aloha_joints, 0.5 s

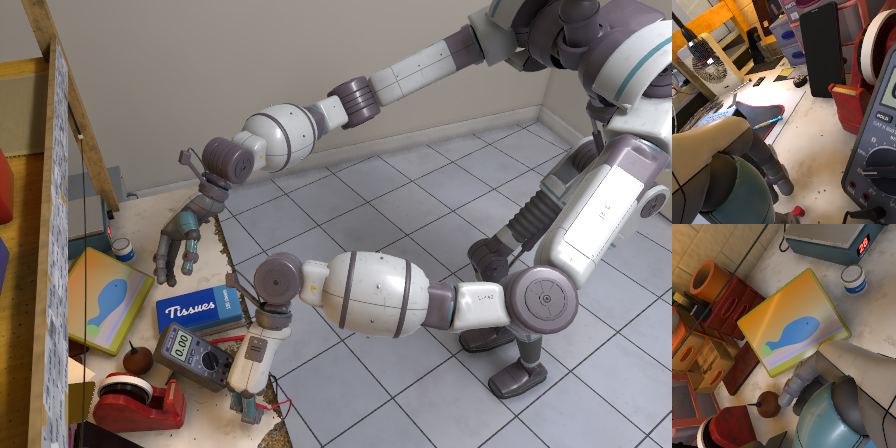R joints 90 16 -52 64 -130 54 -65, 1028 45 168, 32 87 -38, 59 -50 -64, 58, tips 21 19 153, 30 97 154, 6 98 154. L joints 85 27 -52 68 18 -89 79, 942 296 39, 0 -1 -100, -61 -79 0, 21, tips 21 -38 154, 30 -79 155, 6 -79 154. Torso joints 412. Camera 983 834 945, -26 -70 -67, -93 36 0
[1.486, 0.473, -0.900, 1.189, 0.316, -1.560, 1.384, 0.18, 0.021, -0.038, 0.154, 0.030, -0.079, 0.155, 0.006, -0.079, 0.154, 1.568, 0.279, -0.904, 1.118, -2.271, 0.940, -1.136, 0.49, 0.021, 0.019, 0.153, 0.030, 0.097, 0.154, 0.006, 0.098, 0.154, 0.412]

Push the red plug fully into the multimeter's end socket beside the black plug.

[1.470, 0.466, -0.901, 1.172, 0.303, -1.534, 1.392, 0.18, 0.021, -0.038, 0.154, 0.030, -0.079, 0.155, 0.006, -0.080, 0.155, 1.568, 0.280, -0.904, 1.118, -2.271, 0.940, -1.136, 0.49, 0.021, 0.018, 0.153, 0.030, 0.097, 0.154, 0.006, 0.097, 0.155, 0.412]
